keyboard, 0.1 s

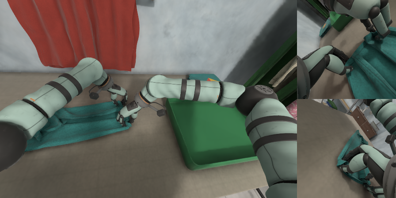R -34 427 275, -6 100 -2, -94 -6 -33, 10, tips 13 27 105, 18 49 105, 3 50 105. L -81 427 380, -4 100 -1, -94 -4 -33, 9, tips 12 -28 104, 18 -52 105, 3 -47 105. Base. Head -21 24. Camera 1161, 9 70 71, 99 -13 0

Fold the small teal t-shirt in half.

R> x10 thumb 0 3 0 index 0 -1 0 middle 0 -1 0 L> x6 thumb 0 -1 1 middle 0 2 0
